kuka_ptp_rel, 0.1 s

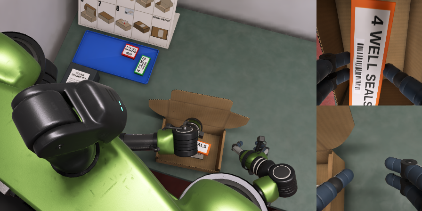R joints 28 -12 107 53 -105 33, 442 -242 1002, 56 26 -79, 41 -91 -1, 40, tips 0 -29 145, 12 28 147, -12 28 147. L joints -56 -5 104 -36 -83 -108, 341 -64 977, -1 -6 -100, 97 26 -2, 37, tips 0 25 144, 12 -29 146, -12 -29 146. Torso joints 823. Base. Camera 6 -159 2218, 29 20 -94, 57 -82 0

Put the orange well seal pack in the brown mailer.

R: PTP_REL {A1 0.00, A2 -0.04, A3 0.06, A4 0.00, A5 0.00, A6 0.00}
R: GRIP(39.4)
L: PTP_REL {A1 -0.01, A2 0.06, A3 -1.85, A4 -0.22, A5 1.44, A6 1.11}
L: GRIP(21.9)
